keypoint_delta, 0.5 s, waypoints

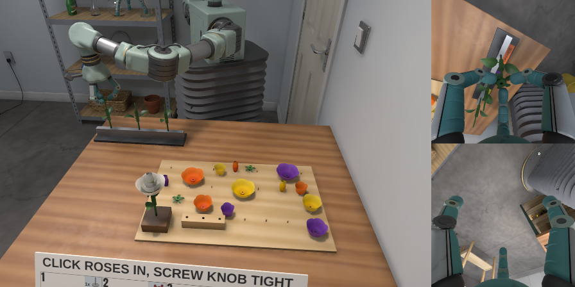R -444 329 1655, 0 100 0, 34 0 -94, 142, tips 0 -82 147, 71 41 147, -71 41 147. L -413 507 984, 5 100 6, -76 0 65, 25, tips 0 22 132, 18 -10 132, -16 -9 132. Base. Camera 672, 0 58 81, 100 0 0

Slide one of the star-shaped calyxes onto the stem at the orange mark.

R500500500500500500500500500 L500534500510500491487500510t500499500i496503497m502500498 B500500500
